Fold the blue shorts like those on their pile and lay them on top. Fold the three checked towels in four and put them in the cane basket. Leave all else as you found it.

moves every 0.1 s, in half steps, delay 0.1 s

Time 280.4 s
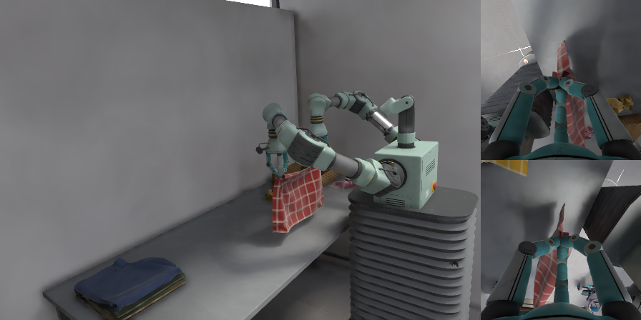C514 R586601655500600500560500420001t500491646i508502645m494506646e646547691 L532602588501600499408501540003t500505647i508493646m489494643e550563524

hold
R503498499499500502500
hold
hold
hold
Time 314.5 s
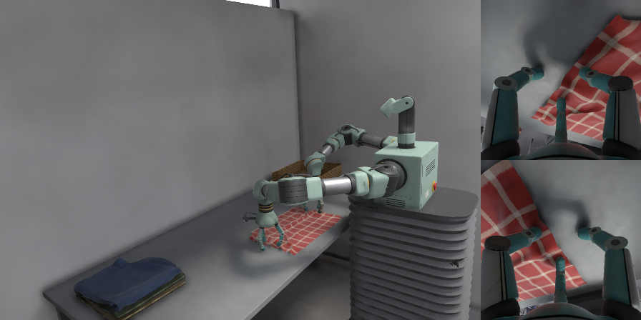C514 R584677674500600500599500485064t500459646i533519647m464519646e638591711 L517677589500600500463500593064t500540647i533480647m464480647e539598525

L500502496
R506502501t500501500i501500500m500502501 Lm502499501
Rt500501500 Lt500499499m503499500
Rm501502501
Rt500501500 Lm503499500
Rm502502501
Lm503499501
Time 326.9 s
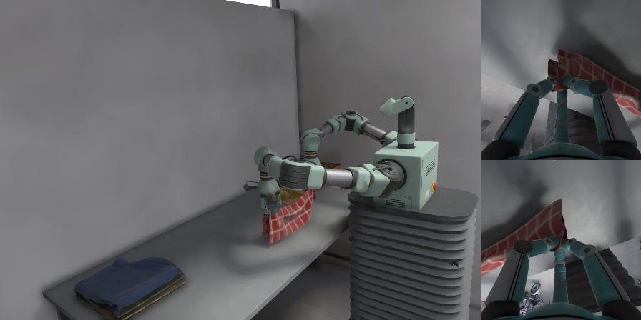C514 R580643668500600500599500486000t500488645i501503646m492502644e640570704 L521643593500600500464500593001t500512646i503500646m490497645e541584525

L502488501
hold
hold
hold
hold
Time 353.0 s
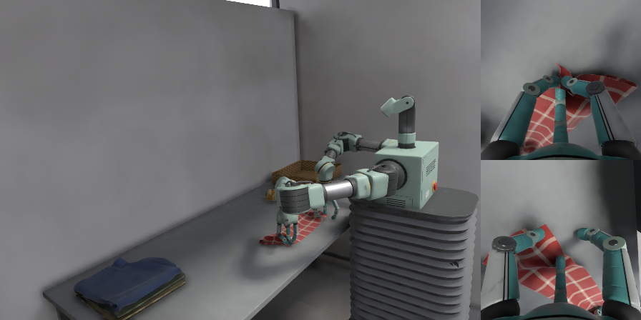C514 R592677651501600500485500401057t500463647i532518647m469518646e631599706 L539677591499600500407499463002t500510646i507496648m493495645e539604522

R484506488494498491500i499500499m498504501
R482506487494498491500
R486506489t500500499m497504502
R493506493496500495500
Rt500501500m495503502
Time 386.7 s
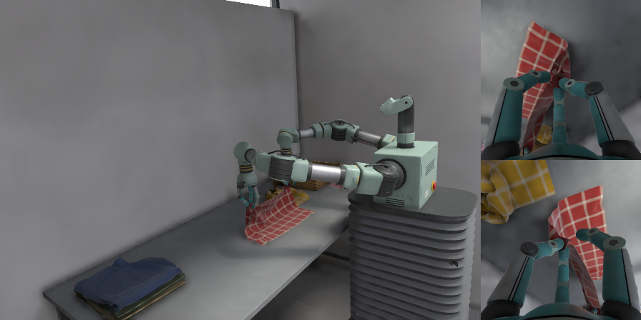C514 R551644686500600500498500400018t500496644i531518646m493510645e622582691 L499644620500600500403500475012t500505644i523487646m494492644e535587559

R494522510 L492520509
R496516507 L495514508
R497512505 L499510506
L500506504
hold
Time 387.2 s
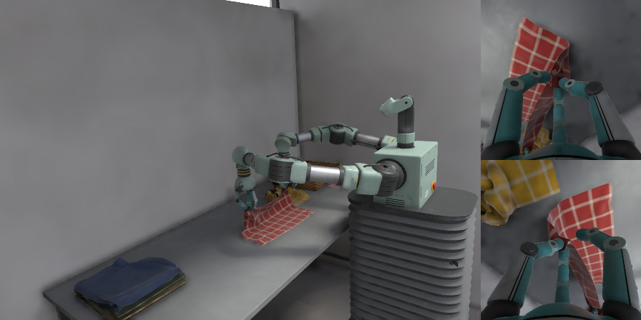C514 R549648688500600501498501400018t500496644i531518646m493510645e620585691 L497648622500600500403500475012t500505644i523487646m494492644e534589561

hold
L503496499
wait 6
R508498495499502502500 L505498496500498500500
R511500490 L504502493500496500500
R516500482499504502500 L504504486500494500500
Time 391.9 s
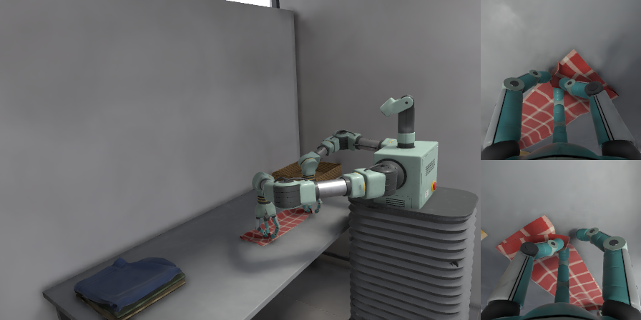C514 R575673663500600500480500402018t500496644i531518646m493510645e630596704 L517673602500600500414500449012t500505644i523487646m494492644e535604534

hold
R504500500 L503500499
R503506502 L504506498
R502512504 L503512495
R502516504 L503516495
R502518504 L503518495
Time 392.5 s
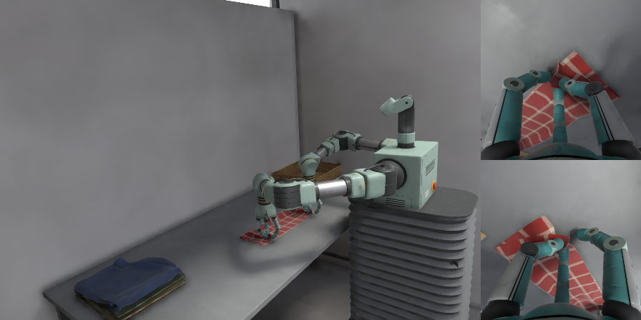C514 R575675663500600500480500402018t500496644i531518646m493510645e630597705 L517675601500600500414500449012t500505644i523487646m494492644e535605534

R502516504 L505518496
R501512506 L505514496
R502506504 L504510498
R503504502
R504500500 L504504498
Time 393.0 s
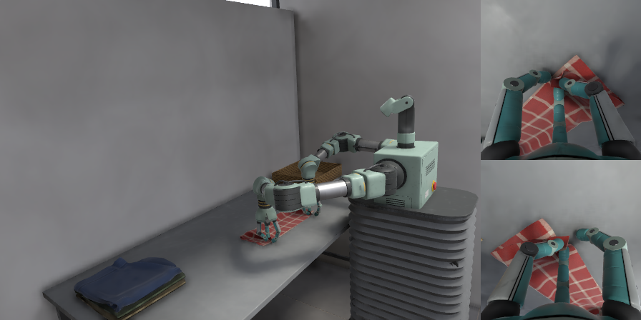C514 R575677664500600500480500402018t500496644i531518646m494510645e630599705 L517677601500600500414500449012t500505644i523487646m494492644e536607534

hold
L504502498
R502500501
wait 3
Rt500493501i489494501m494497501 Lt500506501i493504501m493501501
R503500502t500469503i494497501m477505502 L502500497t500527502i500500501m479493502
R505500503t500466501i496498500m474506501 L500500496t500532502i502499501m475491502
R506500506t500470500m476509501 Lt500529500i505497500m477490501
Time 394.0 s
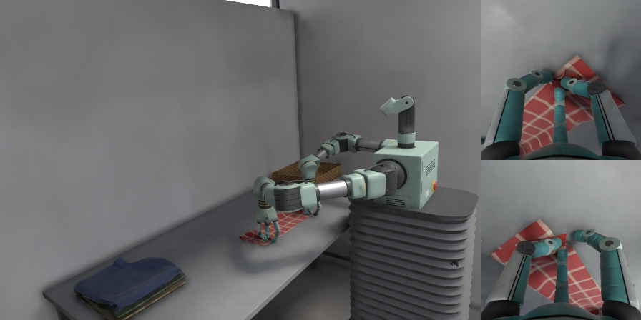C514 R575677664500600500480500402029t500480646i525515647m483509645e630599705 L518677601500600500414500449026t500519645i521488647m483490645e536607533

R507500507t500481499m484507500 L499502494t500519500m483492501
R507498507t500501500i495497498m503500500 L499500494t500510500i499501500m493496501
R507498507t500523496i481489491m523489493 L500500493t500487498i483510493m516507496
R507500507t500536489i469482480m539480481 Lt500469492i469518482m534517485
R507500507t500535484i467480474m539479473 L501500494t500461485i463521471m542523473
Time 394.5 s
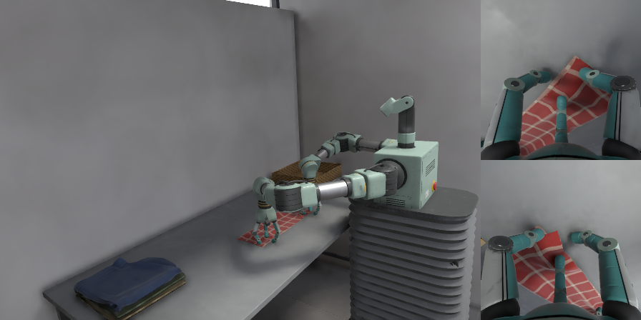C514 R576677666500600500480500402026t500474643i513508642m482509642e631599706 L517677600500600500414500449035t500532644i515491643m477487644e536607532

R508498505t500490506i518510509m485510508 L500496496t500474489i476514481m528516481
R510498506t500480510i523517512m479516511 L500496493t500488496i486507493m517508491
R509500508t500478509i527519511m476518511 Lt500494499i492504498m511504497
R507500507t500491502i511507503m490506503 L500500496t500497500i494501501m506501500
R506502506i501500500m495503502 L499500497t500497500i496500503m505500501
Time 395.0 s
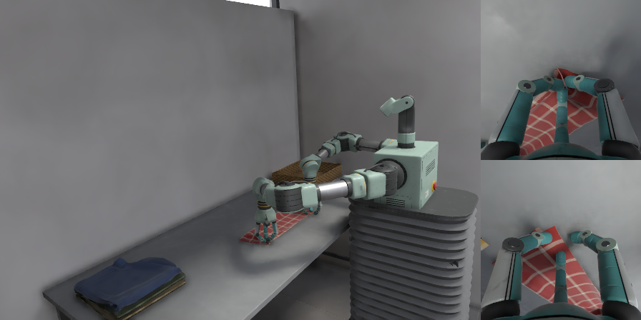C514 R577677667500600500480500402044t500471647i528517648m476514646e632598707 L517678598500600500414500449003t500515643i504500638m491498640e536607532

Rt500497499i496497499m496502501 Lt500497501i498499503m504499502
R503502502t500496500 L501500498t500499501i499499503m503499502
Lt500499501i500499503m502499501
Rt500502500 Lt500500501i500498502m501499501
Rm497500501 Lt500501501i501498502m501499501
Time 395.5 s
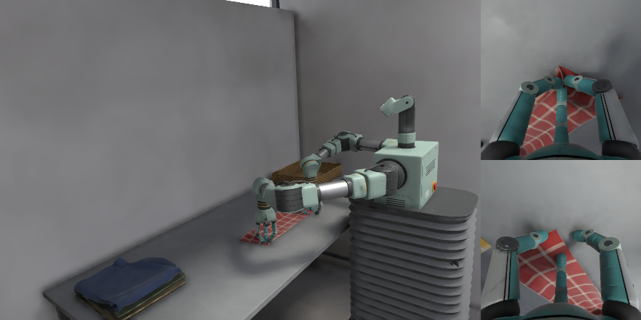C514 R578677667500600500480500402046t500468646i526515647m474516647e633599708 L516677598500600500414500449005t500514645i505498644m489496645e536607531

Rt500503500m497499501
Lm500499500
hold
Rm497499501 Lt500502501m500499501
Rm498498501 Lt500505501i504497501m497497501
L501502498t500511502i513492502m490493502
L500502496t500516502i520488502m484490502
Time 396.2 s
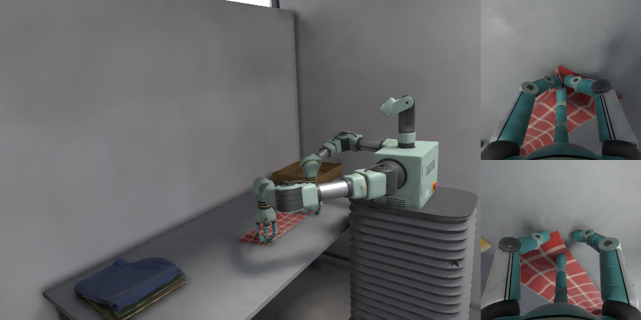C514 R578677667499600500480499402043t500471646i526515647m474515647e633599708 L516677598500600500414500449011t500517645i508496645m488493645e536607531

L499502494t500516502i520488502m484490502
Lt500514501m485491501
L498502496t500512501m488493501
Rm499499501 L498502496t500510501m489493501
hold
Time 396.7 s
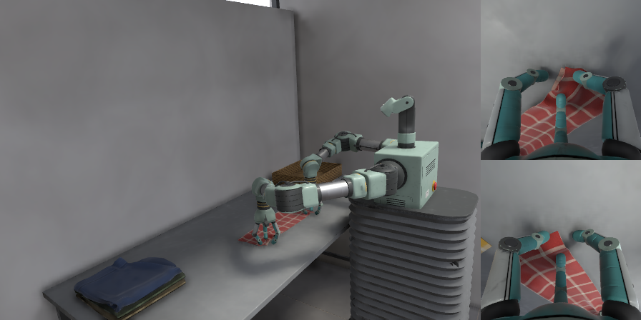C514 R578677667499600500480499402043t500471646i526515647m474515647e633599708 L516677597500600500414500449048t500533646i527484647m472484645e536606531

L499502494t500502501i497502499m499499501
Lt500492499i488507496m511506498
Rm499499501 Lt500482495i478513490m522513492
L501502498t500478492i475515486m527516487
Lt500486495i485509493m516510493
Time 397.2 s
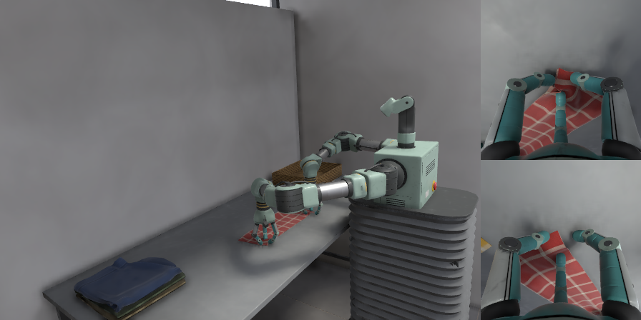C514 R577677667499600500480499402042t500471646i526515647m475514647e633599708 L515678597500600500414500449010t500518641i508495638m489494639e536607530

Lt500497501i498501502m503502501
Lt500503504i503497505m498498504
Lt500504503i504497504m497497503
Lt500503502i503498503m498498502
Lt500502502i502499502m498499502
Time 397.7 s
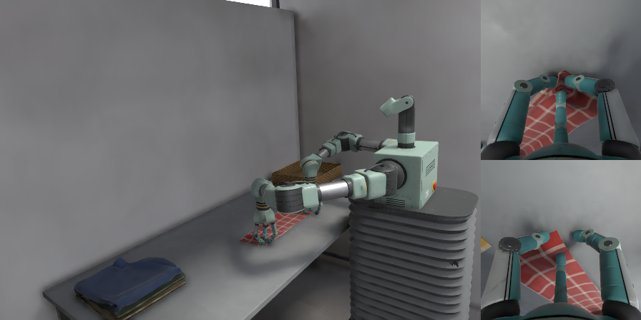C514 R578677667499600500480499402043t500471646i526515647m475515647e633599708 L515678597500600500414500449013t500516643i511494643m488493643e536607530

Rm499499500 Lt500503502i502499502m498499502
Lt500503502i502499502m498499502
Rt500499500m498499500
R503498499t500493500i506503499m492503500 L503498499t500505502i503498501m496498502
R503496499m491504500 L503494499t500511502i510494501m490494502
R502492501i505503500m491504501 L503492499t500517502i516491501m484491502
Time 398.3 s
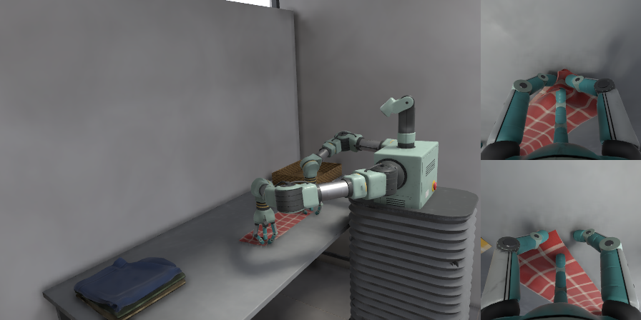C514 R578677667500600500480500402052t500466646i529516646m470516646e633598708 L515677597500600500414500449021t500520645i516491646m484491645e536606530

R501488498m493503500 L503490499t500516502i516491501m484491502
R503488499m496502500 L503490499t500512501m487492501
R503490499m501501500 Lt500508500m490494500
Rm504500500 Lt500502500m497498500
Rm504499500 Lt500499500m501501500
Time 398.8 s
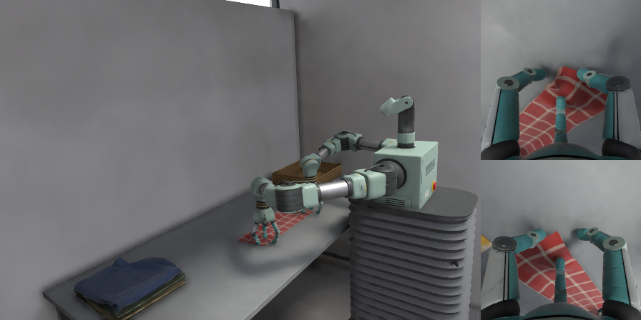C514 R578676667500600500480500402058t500464646i531518647m466519647e633597707 L515676596500600500414500449060t500538646i531482647m466480647e537606530

R502492501 L503490499t500495500i494503499m507504499
R503482499 L503482495t500489497i486508496m514508496
R503474499 L504474490t500485496i481511493m519511494
R503468499 L506470487t500503501i505497501m496498501
R503468499 L506470487
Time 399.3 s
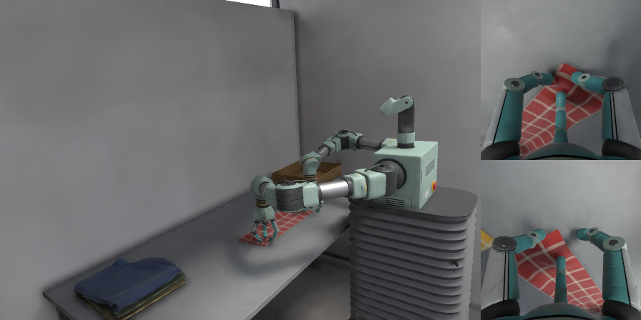C514 R578673667500600500480500402056t500464646i531518647m468518647e633595707 L515673595500600500414500449030t500526644i518490643m481489643e537605529

R503466499 L504468486
R503466499 L503470488i506497501
R503466499 L504470486
R503472499 L504474490m499499500
L504482493
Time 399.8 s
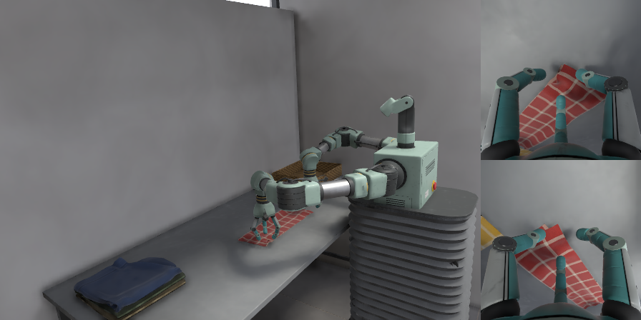C514 R578666667500600500480500402056t500464646i531518647m468518647e634591707 L516668593500600500414500449055t500535647i531482646m470483646e538602526

hold
hold
R502498501
hold
Rt500499500i501501500
R502498501500496500500 L501496498500502500500
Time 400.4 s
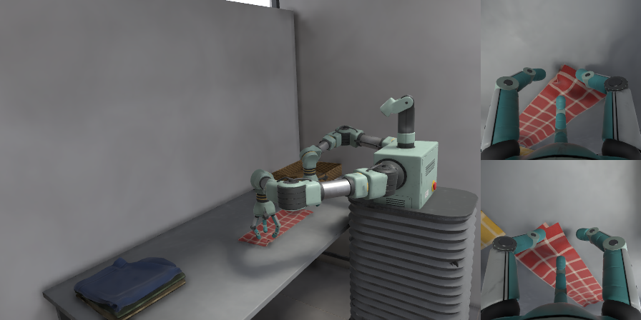C514 R577666667500600500480500402057t500464646i531518647m468518647e634591707 L516667592500600500414500449055t500535647i531482646m469482646e538602526

R502496501499490502500 L502494497500504500500
R499494502499484502500 L500492493500508500500
R499494502499478502500 L501488491500510500500
R496492502500472500500 L499486490500514500500
R495494504498466499500 L500484488500516500500
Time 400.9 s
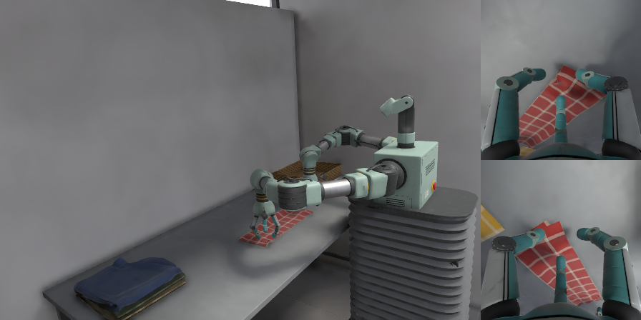C514 R577665668500600499491499400058t500463646i532519647m468518647e634590707 L515666591500600500411500453055t500535647i531482646m469482646e539601525

R492492505498460499500 L500484486500520500500
R491492504498456499500 L499482483500522500500
R491492504497452501500 L498480480500524500500
R491492504497450501500 L498478480500524500500
R490494505497448501500 L499478478500524500500
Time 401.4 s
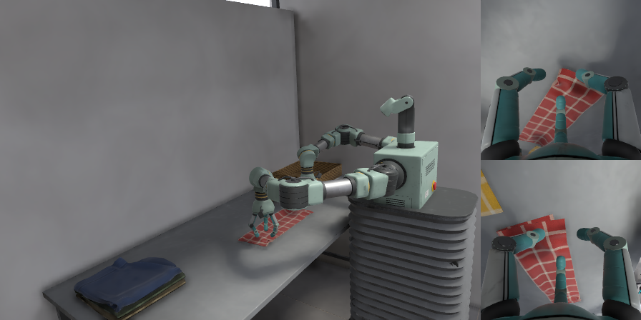C514 R575664668501600498521498402058t500463646i532519647m468518647e633589706 L515663588500600500406500467055t500535647i531482646m469482646e540600522

R490494505498448499500 L500478481500524500500
R490496505500448500500 L500478481499524502500
R490496505498448499500 L500478481499524502500
R491496504497448501500 L501478479502526501500
R491496504497448501500 L503476480502526501500
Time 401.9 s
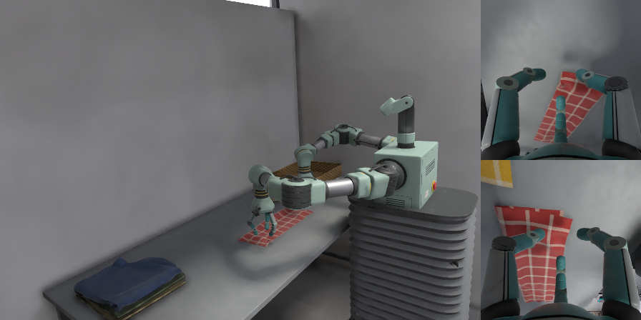C514 R572664669502600497555496416058t500463646i532519647m468518647e631588704 L514659584500600500401500484055t500535647i531482646m469482646e541598519

R491496504497448501500 L503478480500526500500
R491498504498448499500 L504476482500524500500
R490498505498448499500 L503478480500524500500
R490498505497448501500 L504478482500524500500
R490498505497448501500 L504476482500524500500
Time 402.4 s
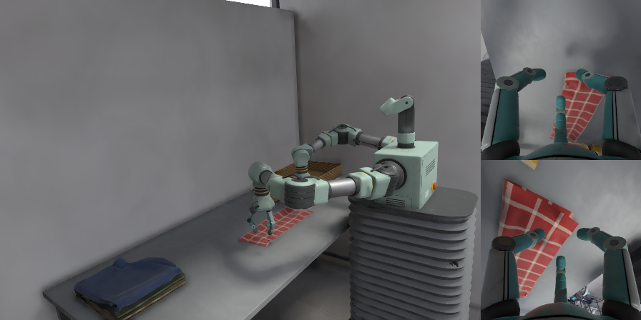C514 R569664670504600496581495441058t500463646i532519647m468518647e629588702 L514655580500600501400500501055t500535647i531482646m469482646e543597515

R490500505496450502500 L506476480500524500500
R490502505494450501500 L506476480500526500500
R490504505494448501500 L507476478499526502500
R491508504494448501500 L507476481499526502500
R491510504494448501500 L507476481499524502500
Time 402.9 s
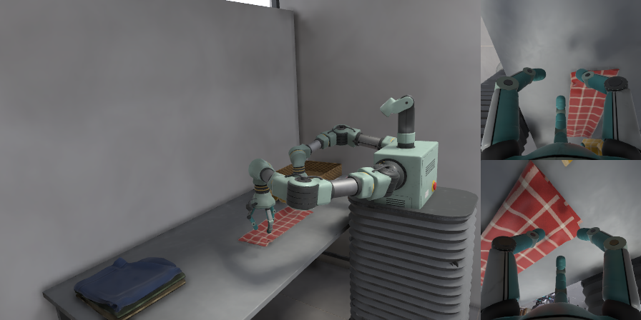C514 R567665671505600495596494474058t500463646i532519647m468518647e628589701 L515651576500600501402500519055t500535647i531482646m469482646e545596512

R489512503494448501500 L510476480500524500500
R488512504494448501500 L508476479500524500500
R488512504496450500500 L510476480500524500500
R490512505496452500500 L509478482500524500500
R491512504496456500500 L509478482500522500500
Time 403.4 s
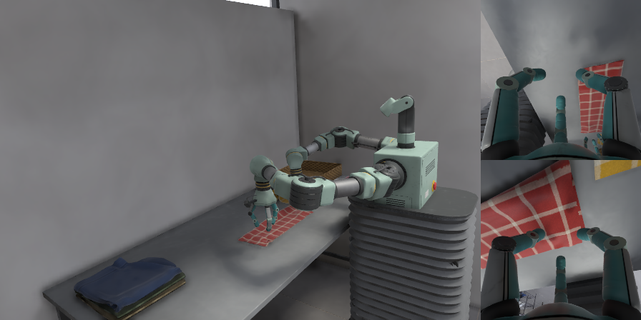C514 R564667672508599493599493509058t500463646i532519647m468518647e625591698 L516647572500600501406499535055t500535647i531482646m469482646e547595508

R493512503494460501500 L510480485498520499500
R495510504496466502500 L508482486500516500500
R496508502497472501500 L509486489498514499500
R496506502497478501500 L507488493500510500500
R497504501498484499500 L506490494500508500500
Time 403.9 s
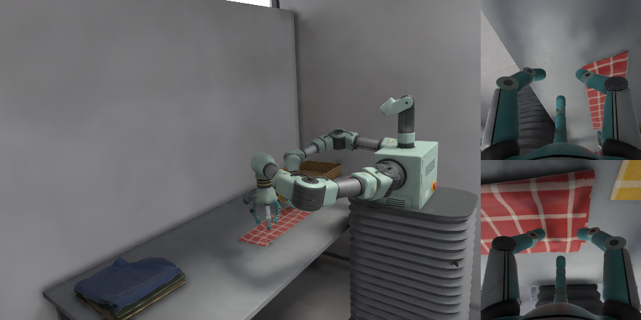C514 R562670672509599492594494533058t500463646i532519647m468518647e623593696 L517644569500600500411500546055t500535647i531482646m469482646e548595506

R500502500500490500500
hold
L503496499
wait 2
R503500502
R503510502
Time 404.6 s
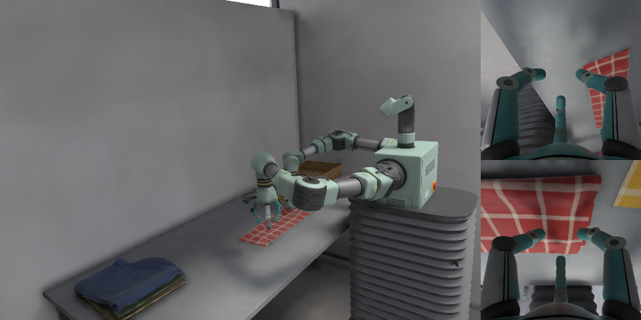C514 R562671672510599493593494537058t500463646i532519647m468518647e622594696 L517644569500600501412500548055t500535647i531482646m469482646e549595506

R503520502
R502530501
R502532501
R502532501
R503530499
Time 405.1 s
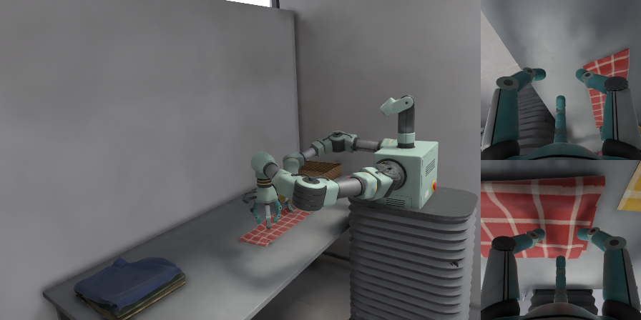C514 R562675673510599493593494537058t500463646i532519647m468518647e622597696 L517644569500600501412500548055t500535647i531482646m469482646e549595506

R503524499
hold
R506514499
R504510500t500498501i501498502
R504508500
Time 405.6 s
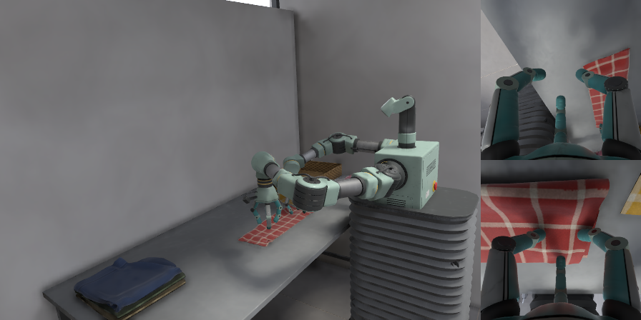C514 R561677673508599494593494537057t500464646i532520645m468518647e622598695 L517644569500600501412500548055t500535647i531482646m469482646e548595506

Ri501497502
R504506498
Rt500498501i502497502
Rt500498501i503497502
hold
Rt500497501i503497501
hold
Ri504497501
Rt500502500i501498500m497502500
Rt500516502i490494502m481511500
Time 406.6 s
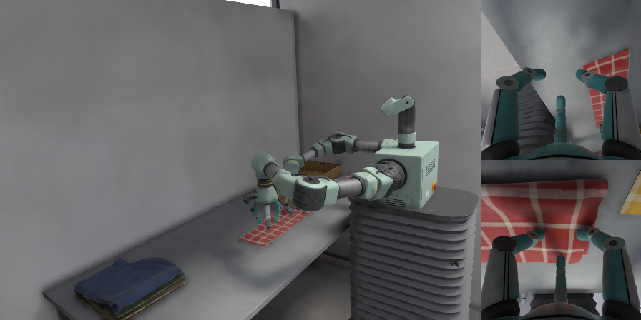C514 R561677673509599494593494536057t500463647i531519647m468518647e621598695 L517644569500600501412500548055t500535647i531482646m469482646e548595506

Rt500519500i487491499
Rt500520498i486491498
Rt500523494i485490496
R507506500t500520493i486491496
Rt500514495i487492496
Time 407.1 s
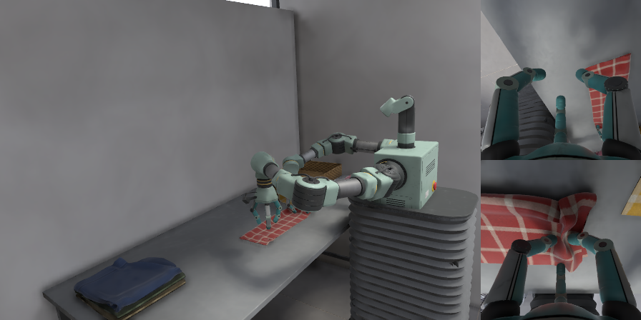C514 R561677673509599493593494537038t500492644i513509644m450529647e621598695 L517644569500600501412500548055t500535647i531482646m469482646e549595506

Ri487490494
Ri487490494
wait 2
R504490498501500503500
R504480498
R505462496503500507500
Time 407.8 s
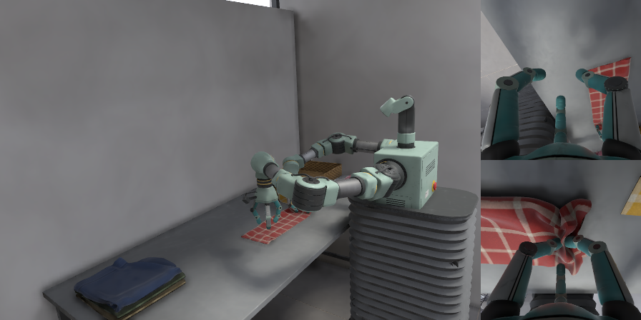C514 R561676673509599494593494537035t500495644i510509645m450529647e622597696 L517644569500600501412500548055t500535647i531482646m469482646e549595506

R506448494504500509500
R505436492505500510500
R504430490505500508500
R503430488504502505500
R503430488
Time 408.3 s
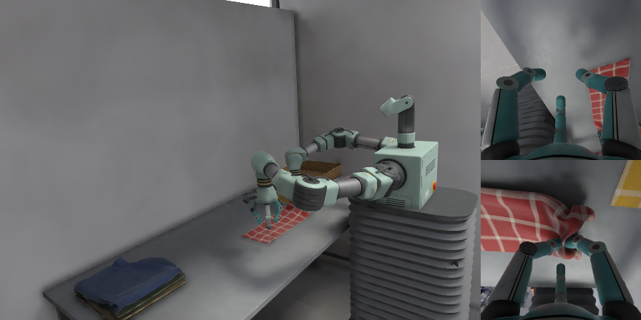C514 R562665671503600496593498537035t500495644i509509645m450529647e624589697 L517644569500600501412500548055t500535647i531482646m469482646e549595506

R504430486502504504500
R505432484
R504432482502502504500
R504434479503502502500
R503444480503502502500
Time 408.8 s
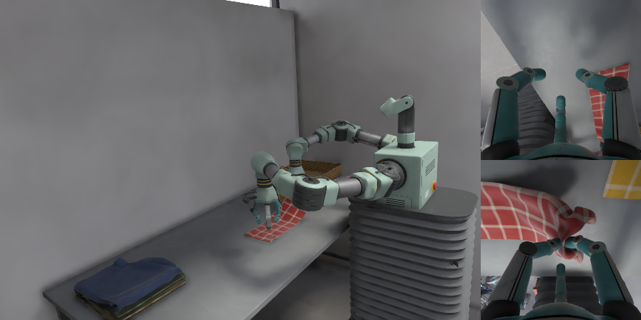C514 R562652668501600498594500535035t500495644i509509645m450529647e626580695 L517644569500600501412500548055t500535647i531482646m469482646e549595506

R503456483
R504474490
hold
hold
hold
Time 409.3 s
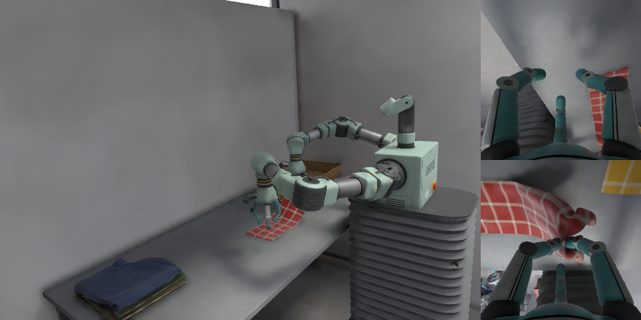C514 R562647666501600499594500534035t500495644i509509646m450529647e626576694 L517644569500600501412500548055t500535647i531482646m469482646e549595506

hold
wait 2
R506490499499502502500
R508482495499504502500
R510472492499506502500
R512464489502506501500
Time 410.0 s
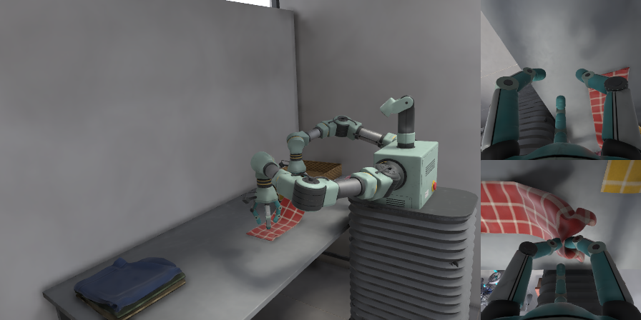C514 R562645666500600499595500532035t500495644i509509646m450529647e627575694 L517644569500600501412500548055t500535647i531482646m469482646e549595506

R514454485502508501500
R516448482500510500500
R520442479500512500500
R520436479500512500500
R523428479500514500500
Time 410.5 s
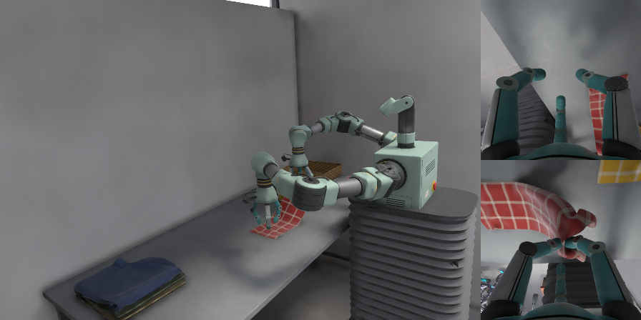C514 R565635662500600499597501526035t500495644i509509646m450529647e629569693 L517644569500600501412500548055t500535647i531482646m469482646e549595506

R523424474500516500500
R526422474500516500500
R526424474500518500500
R528426475500518500500
R528430478500522500500
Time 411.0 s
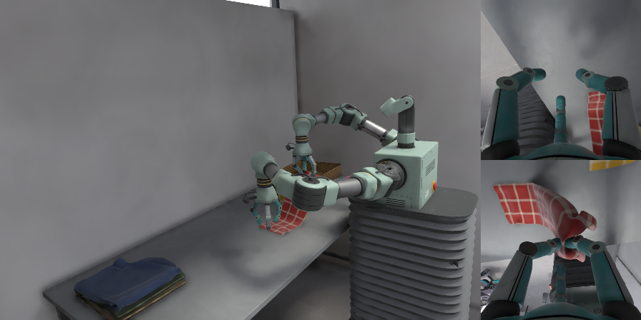C514 R569620657499600500599501515035t500495644i509509646m450529647e633559689 L517644569500600501412500548055t500535647i531482646m469482646e549595506

R530436479501526498500
R529438480500528500500
R529440480500530500500
R528442482500532500500
R528444482500534500500
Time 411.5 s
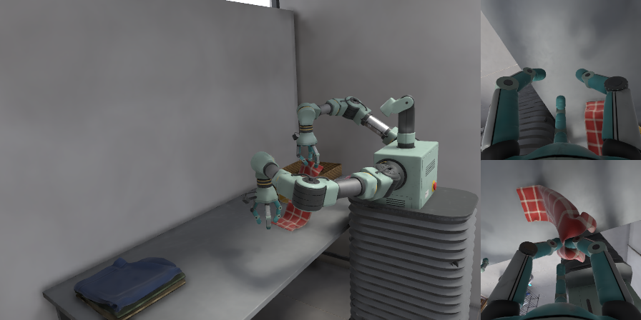C514 R574608653499600500600501496035t500495644i509509646m450529647e637552687 L517644569500600501412500548055t500535647i531482646m469482646e549595506

R526446481500534500500
R526448481498532499500
R525450483500532500500
R525454483500532500500
R525456483500532500500
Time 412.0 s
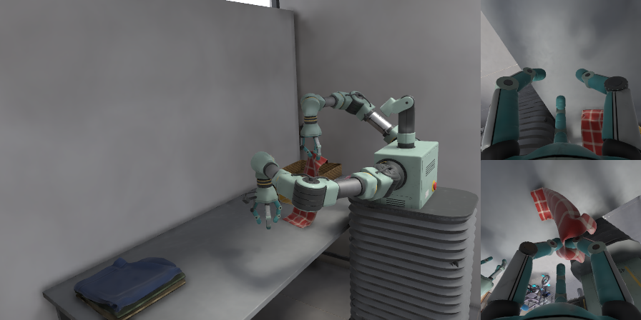C514 R579598649499600500596501473035t500495644i509508646m450529647e641546684 L517644569500600501412500548055t500535647i531482646m469482646e549595506

R524460484500534500500
R523462486500534500500
R522466488500532500500
R522466488500532500500
R520468487498532499500
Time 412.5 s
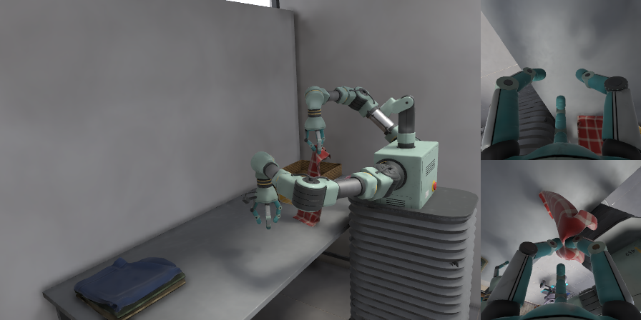C514 R582591646500600500587501452035t500495644i510508646m450529647e644541681 L517644569500600501412500548055t500535647i531482646m469482646e549595506

R520470487500532500500
R520470487500534500500
R519472488500534500500
R517472487500532500500
R516474489500532500500
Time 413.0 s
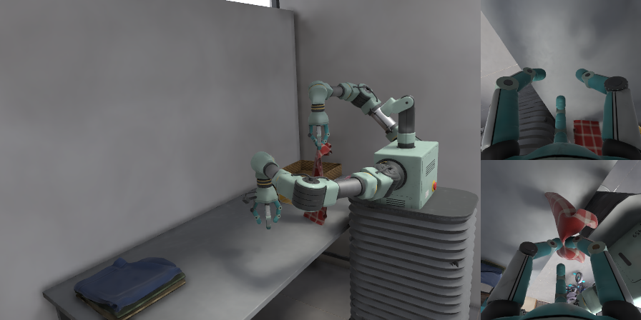C514 R586585644500600500574500433035t500495644i510508646m450529647e647538679 L517644569500600501412500548055t500535647i531482646m469482646e549595506

R516476489500532500500
R518476490500532500500
R515478491500532500500
R515480491500532500500
R514482492500530500500
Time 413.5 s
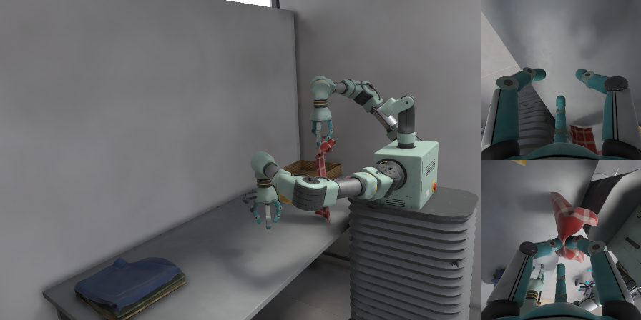C514 R588581642500600500557500418035t500495644i510508646m450529647e649535676 L517644569500600501412500548055t500535647i531482646m469482646e548595506

R514486492500526500500
R511488493500524500500
R510490495500522500500
R509492496499518502500
R508492498499516502500
